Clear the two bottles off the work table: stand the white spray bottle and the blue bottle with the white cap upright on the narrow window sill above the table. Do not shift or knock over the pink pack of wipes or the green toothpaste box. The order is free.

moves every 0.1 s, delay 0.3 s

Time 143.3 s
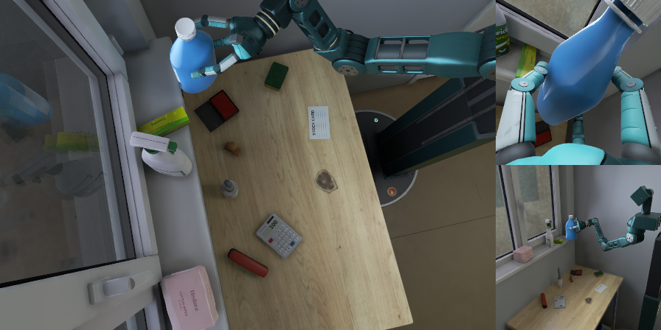C580 R468708359406532492491500600102t500439659i543525658m441534657e566736369

R505495500
hold
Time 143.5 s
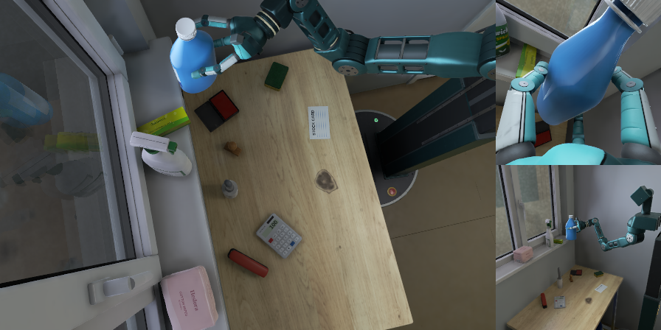C580 R468708359406532492491500600102t500439659i543525658m441534657e566737369

hold
R503496500
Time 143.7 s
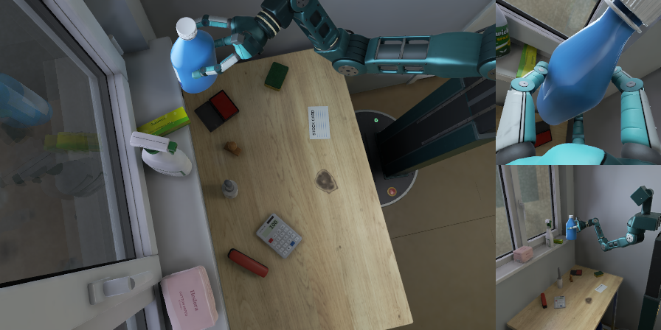C580 R468708359406532491491500600102t500439659i543525658m441534657e566737369

hold
R500496500
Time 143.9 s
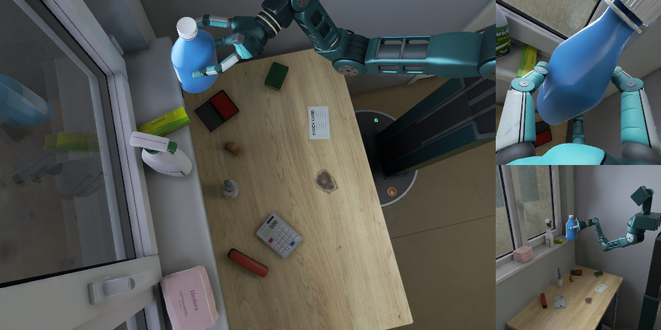C580 R469708359406532491491500600102t500439659i543525658m441534657e566737369

R494497499500500501500
R485499497
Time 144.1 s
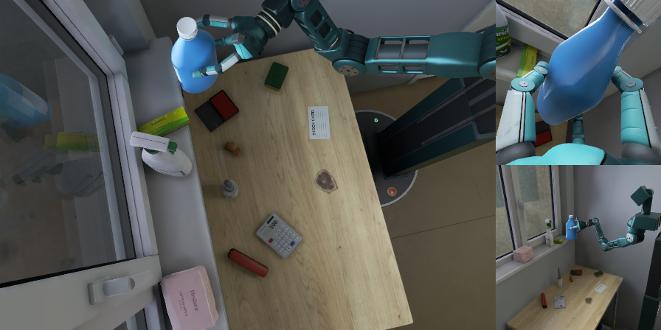C580 R469708359406532491491500600102t500439659i543525658m441534657e566737369

R473501495501500501500
R464501491
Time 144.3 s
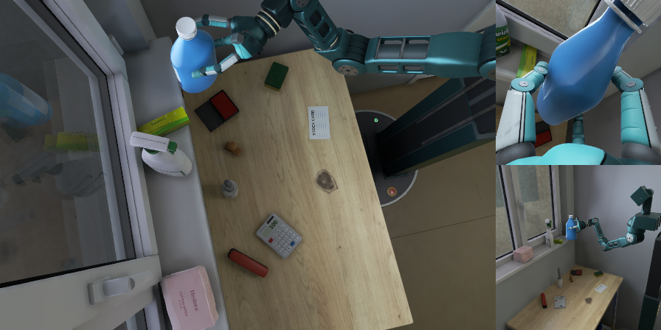C580 R468708359406532491491500600102t500439659i543525658m441534657e566736369

R460500488
R462500486499499501500
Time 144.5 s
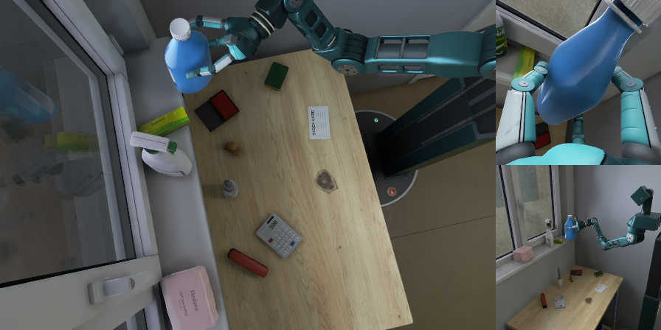C580 R463708358405532492491499600102t500439659i543525658m441534657e565735368

R465500485498499501500
R474501488
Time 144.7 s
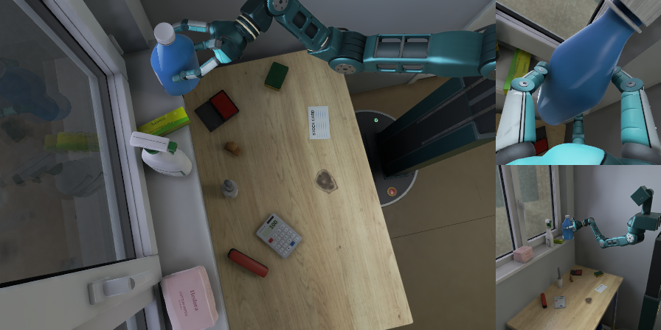C580 R455709356405532492491498600102t500439659i543525658m441534657e562730367

R486503492
R496505497499500501500
